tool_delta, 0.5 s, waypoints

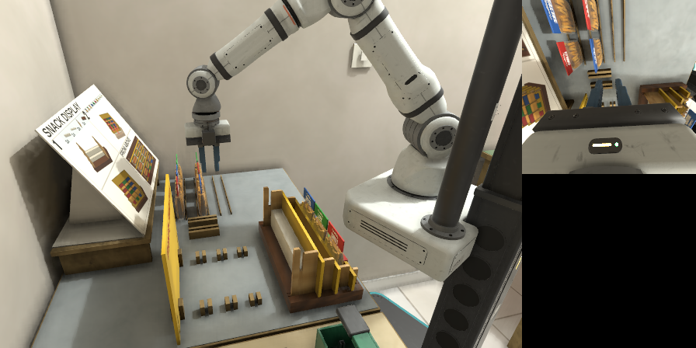R -136 373 784, 0 100 0, 97 0 23, 23. Base. Camera 537, 0 45 89, 100 0 0

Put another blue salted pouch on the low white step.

R541471513500500500500 B500500500
